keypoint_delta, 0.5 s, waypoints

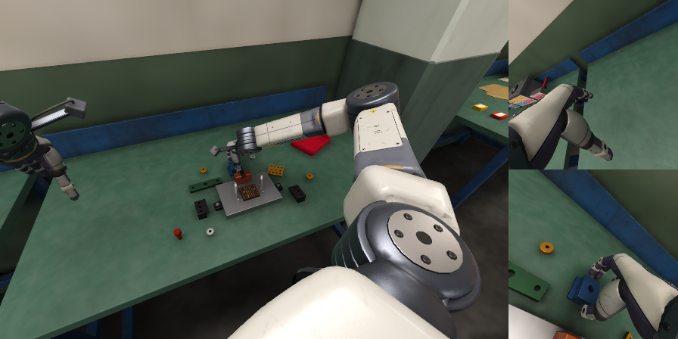R -76 545 616, -3 100 8, -38 -9 92, 60, tips 15 9 125, 24 84 126, 6 84 126, -10 40 60, -22 40 55. L -412 329 318, 0 100 0, 72 0 -69, 96, tips 15 12 123, 21 -106 124, 4 -106 125, -13 -107 122, -28 -104 102. Base. Head -46 43. Camera 582, 0 68 73, 100 0 0

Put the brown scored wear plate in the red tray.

R501458500499500505502501496t500501500i500500500m500499500r500500505l501499504 L500500500 B500500500 E500500
